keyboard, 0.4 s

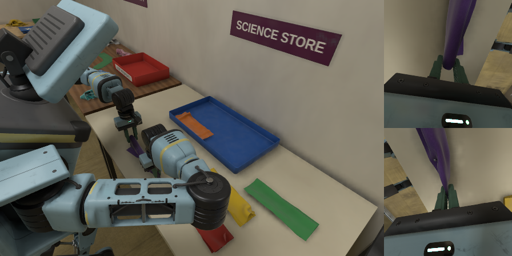R -123 669 560, -6 99 9, 84 0 55, 5. L -267 670 768, 5 99 -9, -83 -1 -55, 26. Base. Camera 714, 1 62 79, 100 -2 0

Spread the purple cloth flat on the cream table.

R> d2 f2 w7 q1 L> d2 f1 w2 x3
